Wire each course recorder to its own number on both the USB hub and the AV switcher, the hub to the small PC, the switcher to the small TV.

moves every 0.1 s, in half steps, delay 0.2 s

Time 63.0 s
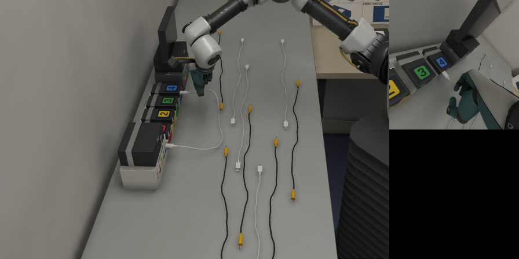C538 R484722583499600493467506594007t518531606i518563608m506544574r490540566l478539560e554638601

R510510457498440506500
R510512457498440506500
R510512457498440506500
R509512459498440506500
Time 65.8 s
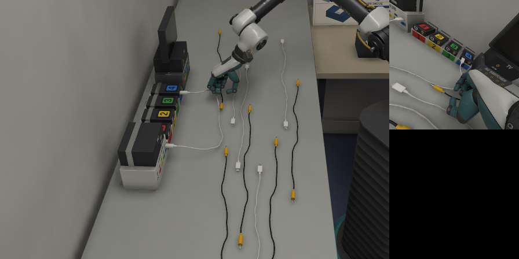C538 R504732596498599486400499509007t518531606i518563608m506544574r490540566l478539560e585651645

hold
hold
hold
hold
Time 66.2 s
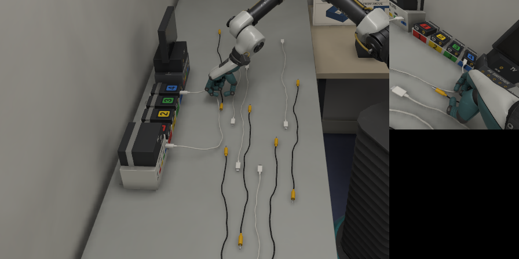C538 R502733595499599486400500509007t518531606i518563608m506544574r490540566l478539560e585652645

hold
hold
hold
hold
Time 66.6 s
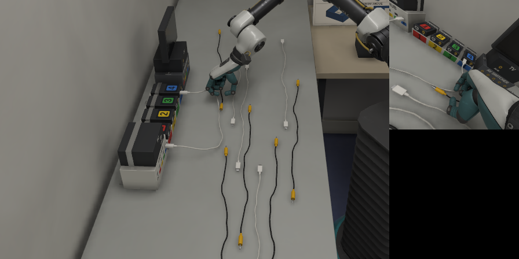C538 R502733595499599486400500509007t518531606i518563608m506544574r490540566l478539560e584652645

hold
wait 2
R510488482
R515484465500502500500
R506502449
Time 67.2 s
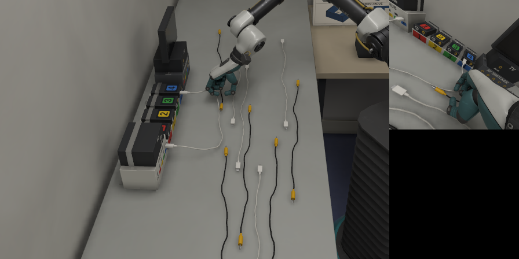C538 R502733595499599486400500509007t518531606i518563608m506544574r490540566l478539560e584651644

R494530448
R488544458500502500500
R490538478t500498500i500502500
R497520501
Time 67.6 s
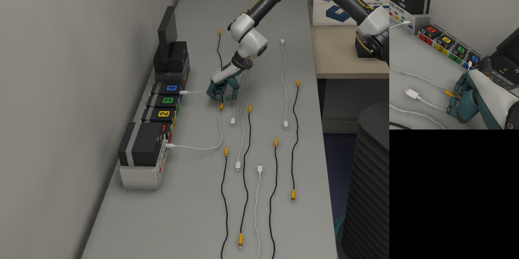C538 R502736586499599486400500510007t518531606i518563608m506544574r490540566l478539560e576640628

R503506518
R505498523
R505496523
R505496523
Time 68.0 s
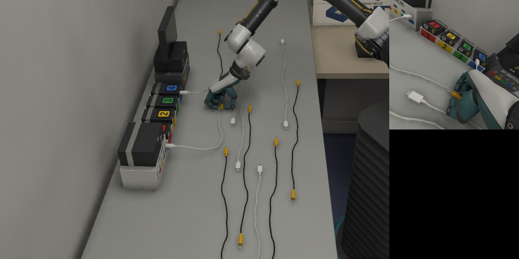C538 R501740587498599486401500511010t518529606i518564608m506544574r490540566l478539560e575642629

R504496520
R505498512
hold
hold
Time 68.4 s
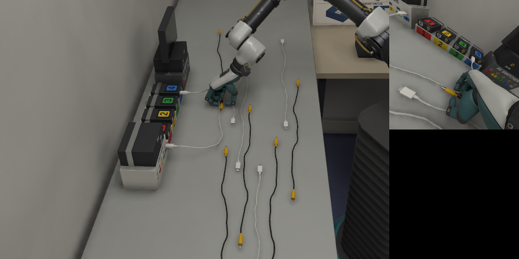C538 R502740591498599486401500511010t518529606i518565608m506544574r490540566l478539560e578646635

R503496499
Rt500505500i500495500
R502498501
Ri501495500
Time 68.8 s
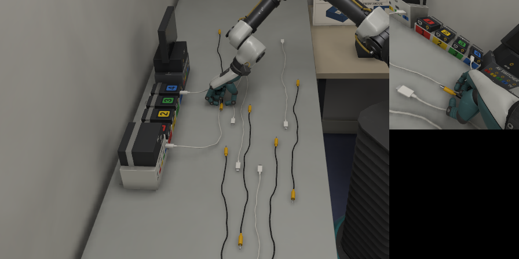C538 R502740591498599486401500511010t518529606i518564608m506544574r490540566l478539560e578646635

Ri501495500
Rt500501500i501495500
Rt500498500i500495500
Rt500497500i500495500
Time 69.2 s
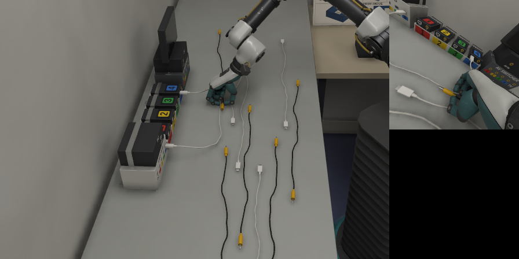C538 R502740591498599486401500511001t518534606i519557608m506544574r490540566l478539560e578646635

Ri501495500
Ri501495499
Ri501495499
Ri500495499
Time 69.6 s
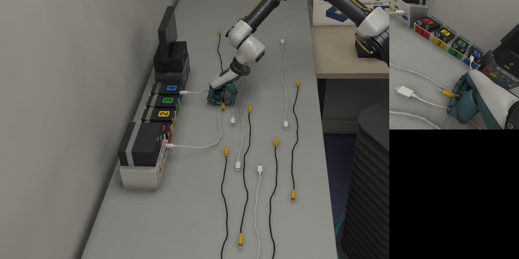C538 R502740591498599486401500511002t518531606i519553608m507544574r490540566l478539560e578646635

Rt500501500i500499500
Rt500506498i500496497m500500499r500501499l501501499
Rt501510496i502492495m500500497r500500497l501500497
Rt501512495i502489493l501500497
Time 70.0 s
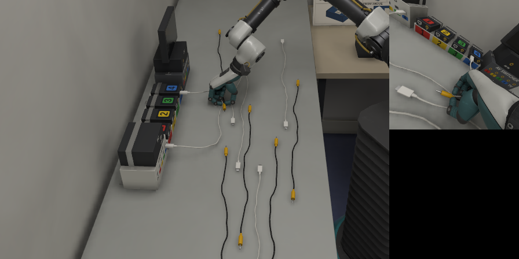C538 R502740591498599486401500511001t518531606i519551608m507544574r490540566l478539560e578646635

R503498499t500509496i502490494m500500497r500500497l501500497
Rt500509496i502490493m500500497r500500497l501500497
Rt501510496i502489493m500500497r500500497
Rm500500497r500500497l500500498
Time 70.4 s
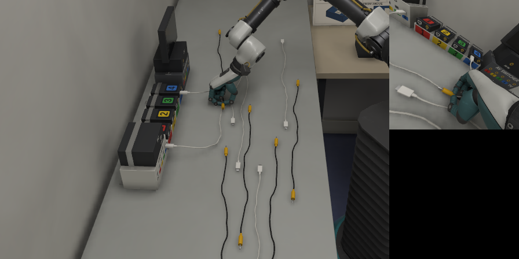C538 R502740591498599486401500511000t518536605i520550608m507544570r490540562l479539556e578646635

Rt501507498i502492495m500500497r500501497l500500498
Rt501508497i502491494m500500497
Rt502512494i503487491m500500497l500501499
R503492499t502514493i503486490m500501499r499502500
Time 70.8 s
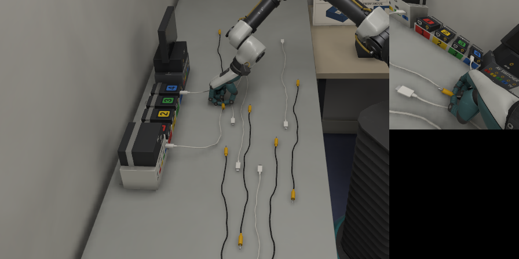C538 R502740591498599486401500511000t517535606i519550608m507544566r491540558l479539553e578646635

R503488499m500500501
R503478499t502515493i504485489l500501501
R504472499t502514493i503486489m499500500l500501500
R505468497m500501498r500500499l500501499
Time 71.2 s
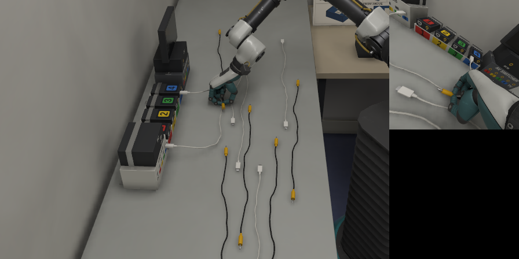C538 R502739591499599486401500511000t517536605i520550608m507544565r490542558l479540553e579646636

R503472497i503485489r500501498
R503482499l500501499
hold
R503496499
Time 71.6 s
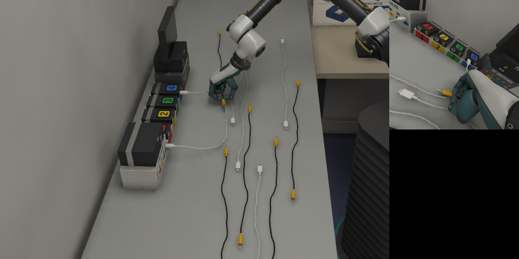C538 R502734591498599486401500511000t517536606i520549608m507545564r490543557l478541552e581645638

hold
R503496499
hold
hold
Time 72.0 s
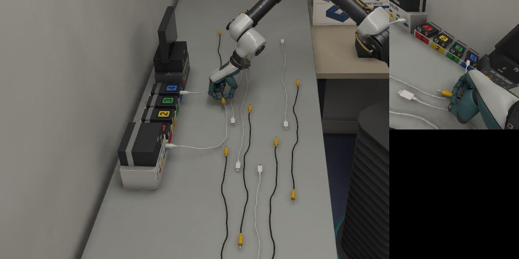C538 R502734591498599486401500511000t517536606i520549608m507545564r490543557l478542552e581645638

R509478499
R518464497
R531460495
R538472493
R529484495
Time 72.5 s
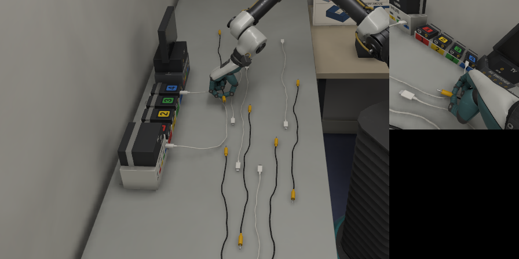C538 R505729591498599486401500511000t517536606i520549608m507545564r490543557l478542552e585647642

hold
hold
hold
hold
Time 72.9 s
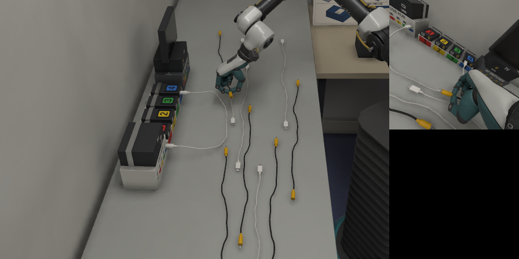C538 R508728590498599486401500511000t517536606i520549608m507545564r490543557l478542552e587649645

B500500503
B501499513
B503498528
B504497544
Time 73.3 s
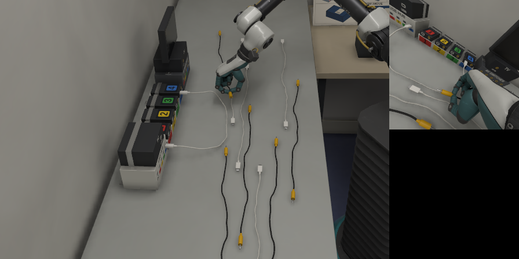C538 R508728589498599486401500510000t517536606i520549608m507545564r490543557l478542552e586649644

B506496556
B507495567
B507495573
B507495576
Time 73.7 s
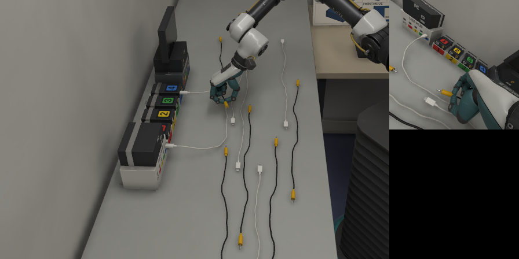C538 R501728569500599486400500497000t517536606i520549608m507545564r490543557l478542552e569649632

B507495576
B507495573
B507496566
B506496556
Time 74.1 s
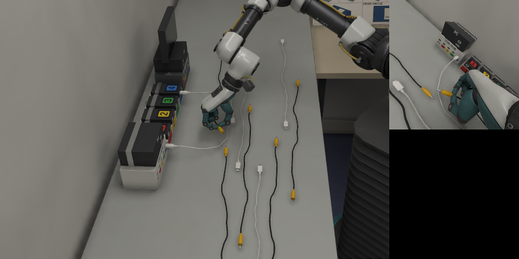C538 R497728535503599486403500475000t517536606i520549608m507545564r490543557l478542552e550649610

B504497545
B502498530
B501499514
hold
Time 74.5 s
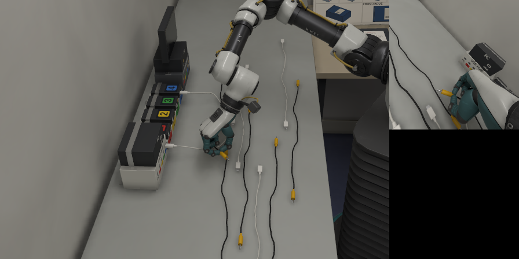C538 R498728509506599487408500460000t517536606i520549608m507545564r490543557l478542552e540649595

hold
hold
hold
R504492506500512500500
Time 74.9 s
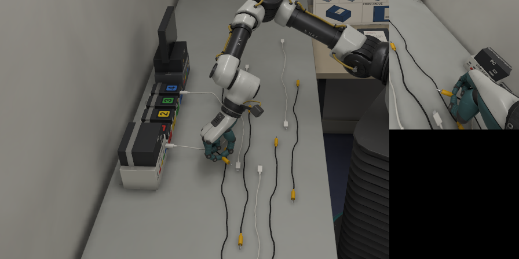C538 R498728508506599487408500460000t517536606i520549608m507545564r490543557l478542552e540649595

R508486515502524501500
R510478522502540501500
R512474529504552501500
R510472533504560501500
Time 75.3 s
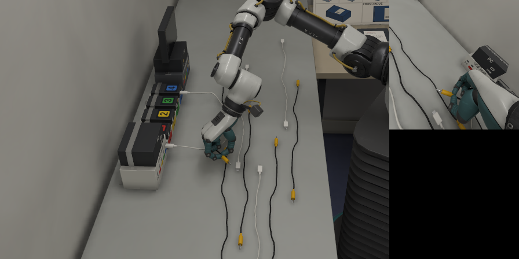C538 R499726510504599487404500473000t517536606i520549608m507545564r490543557l478542552e541645594

R508474534504560501500t502516491i503484487m500500499r500500499l500500499
R504478535504562499500t503519488i504482484
R501482536503562499500
R497486537503562499500t503520487i504481483
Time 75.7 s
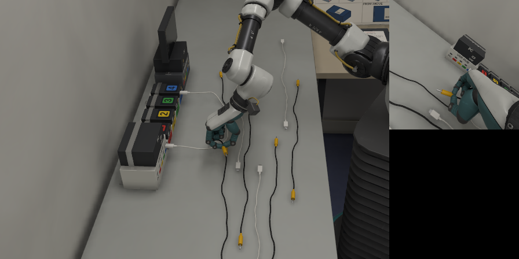C538 R500722516499599488400500509000t517536606i520549608m507545563r490543556l478542551e545634586

R497490537503562499500t503522486i505480482
R490490537504562499500
R488494536504562499500t504521487
R484498537503562497500
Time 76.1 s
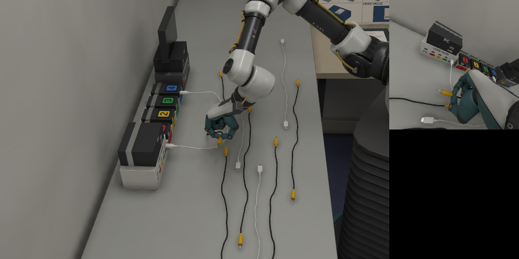C538 R499720524495599491414500550000t517537605i520549608m507545563r490543556l478542551e546630578

R481504538503560497500t504520488i505481483
R477508539503560497500t503516492i504484488m500500499r500501499
R473510539503562499500t503514493i504485489
R469512538501562498500
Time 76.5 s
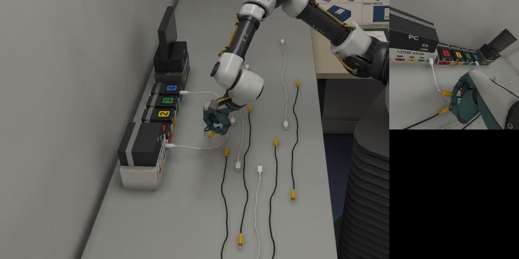C538 R495721531494600496442500581000t516537605i519549608m507545563r490543556l478542551e543632573

R464516541501562498500
R457522541501560496500
R452524539501558496500t503516491i504484487m500500501r500499500
R452524533501546498500
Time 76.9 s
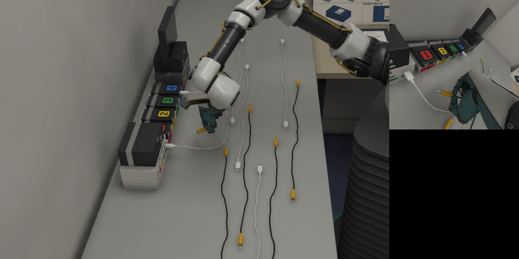C538 R487725540495600499486500599000t516537606i519549608m507545562r490544555l478542550e538639569

R456520526500534500500t504519489i505481484
R474510515500518500500t504522486i505479481
Rt505524483i506477478
R504494501499500502500t505524484
